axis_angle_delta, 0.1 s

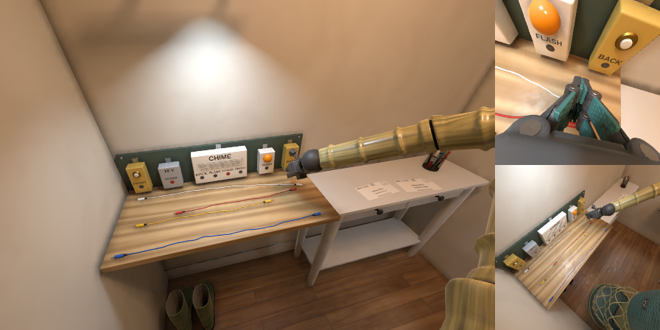R 813 -408 80, 70 0 -72, -1 -100 0, 0. Camera 136 -23 638, 80 -21 -57, -25 -97 0

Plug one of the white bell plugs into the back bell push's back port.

position: -0.1 -0.1 -0.2; rotation: 0.01 0.33 -0.94 6.3; gripper: 4.0
